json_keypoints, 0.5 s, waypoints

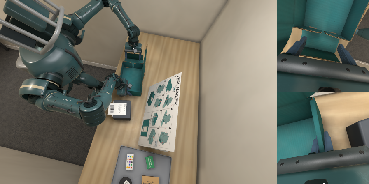R 449 -72 811, 50 -3 -87, -5 -100 0, 9. L 452 188 873, 0 -17 -99, -100 2 0, 89. Base. Camera 490 -429 1655, 2 40 -92, 100 5 4
{"right": {"points": [388.9, -69.0, 914.7, 449.6, -57.4, 810.8, 448.0, -86.6, 810.8]}, "left": {"points": [451.7, 208.5, 991.5, 397.2, 189.7, 872.9, 506.3, 187.1, 873.4]}, "base": [0.0, 0.0, 0.000]}

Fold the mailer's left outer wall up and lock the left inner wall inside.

{"right": {"points": [390.0, -68.1, 912.5, 449.7, -57.9, 808.0, 448.3, -84.4, 808.0]}, "left": {"points": [438.1, 217.6, 1023.5, 405.8, 181.2, 902.6, 498.5, 222.6, 908.1]}, "base": [0.2, 0.1, 0.000]}
